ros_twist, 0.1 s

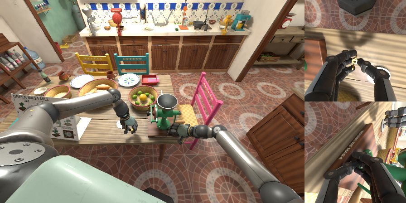R 545 55 46, 11 75 -66, 9 65 75, 0, tips 0 -4 141, 23 2 146, 0 9 148, -23 2 146. L 458 310 56, 4 -12 -99, -38 92 -13, 10, tips 0 13 144, 23 -5 145, 0 -14 147, -23 -6 146. Base. Camera 127 30 782, 63 24 -73, 36 -93 0

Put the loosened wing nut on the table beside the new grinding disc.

right_twist: {linear: {x: 0.000, y: 0.000, z: 0.000}, angular: {x: 0.00, y: 0.00, z: 0.00}}
right_gripper: {position: 0.000}
right_thumb: {thumb_x: 0.000, thumb_y: 0.000, thumb_z: 0.000}
right_index: {index_x: 0.000, index_y: 0.000, index_z: 0.000}
right_middle: {middle_x: 0.000, middle_y: 0.000, middle_z: 0.000}
right_ring: {ring_x: 0.000, ring_y: 0.000, ring_z: 0.000}
left_twist: {linear: {x: -0.004, y: 0.024, z: -0.082}, angular: {x: 0.29, y: 0.16, z: 0.01}}
left_gripper: {position: 0.000}
left_thumb: {thumb_x: 0.000, thumb_y: 0.000, thumb_z: 0.000}
left_index: {index_x: 0.000, index_y: 0.000, index_z: 0.000}
left_middle: {middle_x: 0.000, middle_y: 0.000, middle_z: 0.000}
left_ring: {ring_x: 0.000, ring_y: 0.000, ring_z: 0.000}
cmd_vel: {linear: {x: 0.000, y: 0.000}, angular: {z: 0.00}}
